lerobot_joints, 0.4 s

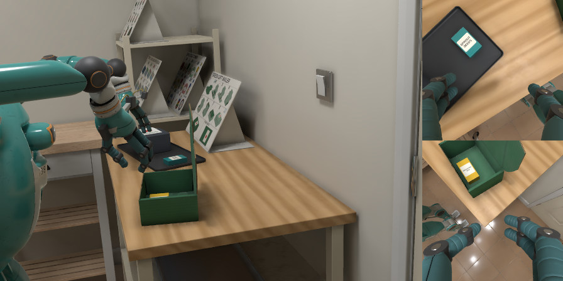R joints 80 118 -64 118 -55 66 -122, 374 -385 219, 29 32 -90, 76 -65 2, 36, tips 0 -27 146, 12 26 147, -12 26 147. L joints 83 86 -66 114 -82 72 -76, 458 275 135, 21 -19 -96, -56 -83 4, 111, tips 0 65 146, 12 -64 147, -12 -63 147. Torso joints 478. Base. Camera 280 -1489 539, 24 94 -25, 96 -26 -6
{"right_j1.pos": 80.4, "right_j2.pos": 118.4, "right_j3.pos": -64.4, "right_j4.pos": 117.5, "right_j5.pos": -55.1, "right_j6.pos": 66.2, "right_j7.pos": -121.7, "right_grip.pos": 28, "right_thumb_x.pos": 0.0, "right_thumb_y.pos": -26.9, "right_thumb_z.pos": 145.6, "right_index_x.pos": 11.5, "right_index_y.pos": 26.0, "right_index_z.pos": 146.6, "right_middle_x.pos": -11.5, "right_middle_y.pos": 25.9, "right_middle_z.pos": 146.7, "left_j1.pos": 83.3, "left_j2.pos": 86.1, "left_j3.pos": -66.4, "left_j4.pos": 113.8, "left_j5.pos": -81.5, "left_j6.pos": 71.7, "left_j7.pos": -76.5, "left_grip.pos": 88, "left_thumb_x.pos": 0.0, "left_thumb_y.pos": 64.8, "left_thumb_z.pos": 145.5, "left_index_x.pos": 11.5, "left_index_y.pos": -64.3, "left_index_z.pos": 146.9, "left_middle_x.pos": -11.5, "left_middle_y.pos": -63.3, "left_middle_z.pos": 146.8, "t1.pos": 478.3, "forward.pos": 0.0, "left.pos": 0.0, "turn_left.pos": 0.0}

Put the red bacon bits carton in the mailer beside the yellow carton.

{"right_j1.pos": 80.4, "right_j2.pos": 118.4, "right_j3.pos": -64.3, "right_j4.pos": 117.5, "right_j5.pos": -55.2, "right_j6.pos": 66.3, "right_j7.pos": -121.6, "right_grip.pos": 28, "right_thumb_x.pos": 0.0, "right_thumb_y.pos": -26.7, "right_thumb_z.pos": 145.9, "right_index_x.pos": 11.5, "right_index_y.pos": 26.1, "right_index_z.pos": 146.5, "right_middle_x.pos": -11.5, "right_middle_y.pos": 26.0, "right_middle_z.pos": 146.6, "left_j1.pos": 73.2, "left_j2.pos": 101.0, "left_j3.pos": -64.3, "left_j4.pos": 107.0, "left_j5.pos": -69.3, "left_j6.pos": 66.4, "left_j7.pos": -108.0, "left_grip.pos": 89, "left_thumb_x.pos": 0.0, "left_thumb_y.pos": 64.8, "left_thumb_z.pos": 145.5, "left_index_x.pos": 11.5, "left_index_y.pos": -64.7, "left_index_z.pos": 146.9, "left_middle_x.pos": -11.5, "left_middle_y.pos": -63.2, "left_middle_z.pos": 146.8, "t1.pos": 478.3, "forward.pos": -0.1, "left.pos": -0.2, "turn_left.pos": 0.0}
